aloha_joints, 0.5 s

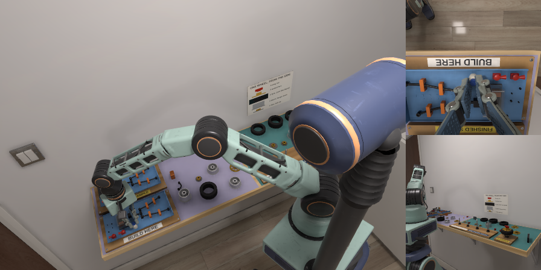R joints -33 51 14 66 -12 65 53, 502 410 64, -1 -1 -100, 9 100 -1, 10. Torso joints 354. Base. Camera -143 514 1005, 57 -43 -70, -68 -72 -11
[-0.584, 0.898, 0.244, 1.148, -0.208, 1.130, 0.922, 0.08, 0.354, 0.000, 0.000, 0.000]

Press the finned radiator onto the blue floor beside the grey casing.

[-0.584, 0.892, 0.244, 1.147, -0.207, 1.136, 0.922, 0.18, 0.354, 0.000, 0.000, 0.000]
